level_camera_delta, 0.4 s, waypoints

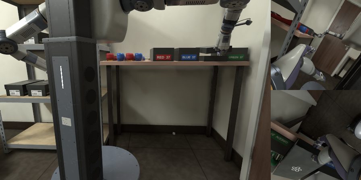R 553 -49 1046, 12 31 94, -4 95 -31, 29, tips 14 26 124, 25 68 125, 8 72 126, -10 42 56, -22 41 51. L -386 90 1004, 63 24 -74, -77 34 -54, 96, tips 15 12 123, 21 -106 124, 4 -106 125, -13 -107 122, -28 -104 102. Base. Camera 854, 0 21 98, 100 0 0

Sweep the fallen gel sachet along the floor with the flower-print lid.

R490497468500500500486t507541481i497480493m497474488r500501499l501500500 L500500500500500500500 B500500500
